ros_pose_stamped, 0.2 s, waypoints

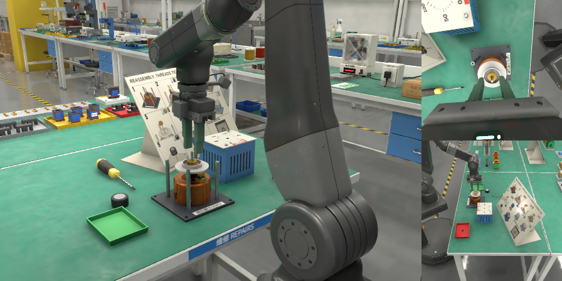R 362 -311 146, 0 0 -100, -80 60 0, 34. Base. Camera 86 553 469, 25 -91 -32, -96 -26 1
pose: {position: {x: 0.3619, y: -0.3110, z: 0.1461}, orientation: {x: -0.445, y: 0.896, z: -0.001, w: 0.002}}
gripper: {position: 0.0340}
base: {forward: 0.0000, left: 0.0000, turn_left: 0.000}

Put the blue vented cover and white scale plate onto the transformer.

pose: {position: {x: 0.3554, y: -0.3331, z: 0.1587}, orientation: {x: -0.572, y: 0.820, z: 0.000, w: 0.002}}
base: {forward: 0.0001, left: -0.0001, turn_left: 0.000}
